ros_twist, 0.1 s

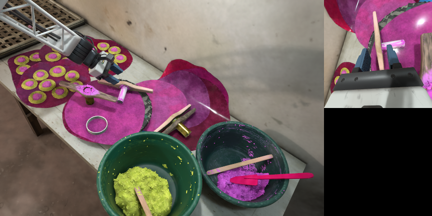R 921 125 131, 46 -60 -66, -87 -47 -18, 43. Camera 415 -435 857, 54 34 -77, 63 -77 10

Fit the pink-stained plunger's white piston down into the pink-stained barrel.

twist: {linear: {x: 0.030, y: -0.012, z: -0.111}, angular: {x: 0.00, y: 0.00, z: 0.00}}
gripper: {position: 0.043}
